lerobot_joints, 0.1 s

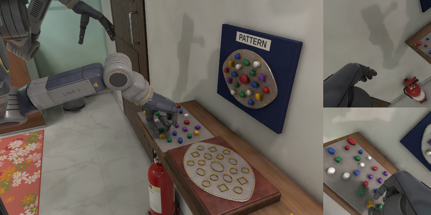R joints -94 52 91 114 -39 -69 -25, 434 -46 32, 0 0 -100, 99 12 0, 8, tips 15 31 124, 15 63 126, 7 43 74, -10 40 66, -21 39 60. L joints -89 -66 137 129 80 -107 21, 334 341 232, 0 0 -100, -100 0 0, 96, tips 15 12 123, 21 -106 124, 4 -106 125, -13 -107 122, -28 -104 102. Torso joints 569. Base. Camera 227 -611 424, 31 83 -47, 93 -37 -4
{"right_j1.pos": -93.6, "right_j2.pos": 51.6, "right_j3.pos": 91.5, "right_j4.pos": 114.0, "right_j5.pos": -38.7, "right_j6.pos": -69.1, "right_j7.pos": -24.7, "right_grip.pos": 8, "right_thumb_x.pos": 15.2, "right_thumb_y.pos": 30.5, "right_thumb_z.pos": 124.2, "right_index_x.pos": 15.2, "right_index_y.pos": 62.9, "right_index_z.pos": 125.6, "right_middle_x.pos": 6.5, "right_middle_y.pos": 43.2, "right_middle_z.pos": 74.2, "right_ring_x.pos": -9.9, "right_ring_y.pos": 40.2, "right_ring_z.pos": 65.8, "right_little_x.pos": -21.0, "right_little_y.pos": 39.2, "right_little_z.pos": 59.7, "left_j1.pos": -89.0, "left_j2.pos": -66.2, "left_j3.pos": 136.8, "left_j4.pos": 129.3, "left_j5.pos": 80.0, "left_j6.pos": -106.9, "left_j7.pos": 20.9, "left_grip.pos": 100, "left_thumb_x.pos": 15.0, "left_thumb_y.pos": 12.0, "left_thumb_z.pos": 123.1, "left_index_x.pos": 21.1, "left_index_y.pos": -105.7, "left_index_z.pos": 124.2, "left_middle_x.pos": 4.0, "left_middle_y.pos": -106.2, "left_middle_z.pos": 125.3, "left_ring_x.pos": -12.5, "left_ring_y.pos": -106.9, "left_ring_z.pos": 121.5, "left_little_x.pos": -28.1, "left_little_y.pos": -104.4, "left_little_z.pos": 102.2, "t1.pos": 568.8, "forward.pos": 0.0, "left.pos": 0.0, "turn_left.pos": 0.0}

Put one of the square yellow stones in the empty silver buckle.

{"right_j1.pos": -94.3, "right_j2.pos": 50.6, "right_j3.pos": 93.1, "right_j4.pos": 112.9, "right_j5.pos": -37.7, "right_j6.pos": -67.4, "right_j7.pos": -23.6, "right_grip.pos": 8, "right_thumb_x.pos": 15.4, "right_thumb_y.pos": 30.8, "right_thumb_z.pos": 124.4, "right_index_x.pos": 15.3, "right_index_y.pos": 62.7, "right_index_z.pos": 125.5, "right_middle_x.pos": 6.4, "right_middle_y.pos": 43.5, "right_middle_z.pos": 73.9, "right_ring_x.pos": -10.1, "right_ring_y.pos": 40.4, "right_ring_z.pos": 65.5, "right_little_x.pos": -21.5, "right_little_y.pos": 39.3, "right_little_z.pos": 59.2, "left_j1.pos": -89.0, "left_j2.pos": -66.2, "left_j3.pos": 136.8, "left_j4.pos": 129.3, "left_j5.pos": 80.0, "left_j6.pos": -106.9, "left_j7.pos": 20.9, "left_grip.pos": 100, "left_thumb_x.pos": 15.0, "left_thumb_y.pos": 12.0, "left_thumb_z.pos": 123.1, "left_index_x.pos": 21.1, "left_index_y.pos": -105.7, "left_index_z.pos": 124.2, "left_middle_x.pos": 4.0, "left_middle_y.pos": -106.2, "left_middle_z.pos": 125.3, "left_ring_x.pos": -12.5, "left_ring_y.pos": -106.9, "left_ring_z.pos": 121.5, "left_little_x.pos": -28.1, "left_little_y.pos": -104.4, "left_little_z.pos": 102.2, "t1.pos": 568.8, "forward.pos": 0.1, "left.pos": -0.2, "turn_left.pos": 0.0}
